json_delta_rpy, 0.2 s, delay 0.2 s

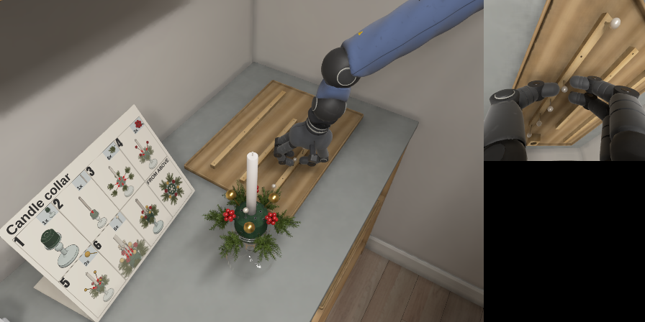R 717 -519 50, 28 -8 -96, 85 49 20, 15, tips 0 -20 159, 15 18 160, -15 18 160. Base. Camera 400 226 898, 38 -57 -73, -83 -56 0

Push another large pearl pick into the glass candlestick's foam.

{"arm": {"position": {"x": 0.6, "y": -0.2, "z": -1.6}}}
